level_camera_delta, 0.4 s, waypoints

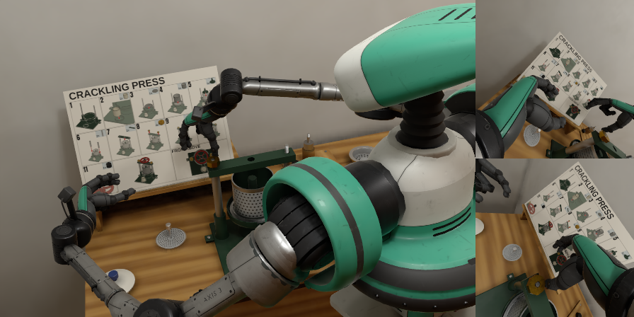R -146 717 1120, 0 100 0, -80 0 60, 74, tips 9 8 125, 24 96 125, 6 96 126, -10 40 66, -21 39 60. L -330 727 1000, 73 14 66, 67 0 -74, 53, tips 14 -13 125, 23 -80 126, 6 -81 126, -10 -40 66, -21 -39 60. Base. Camera 977, -4 56 83, 100 7 0

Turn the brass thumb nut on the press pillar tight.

R504500494500499500512t505489499i500500500m500500500r500500499l500500500 L500499498500500501501t500500500i500500500m500500500r500500500l500500500 B500500500
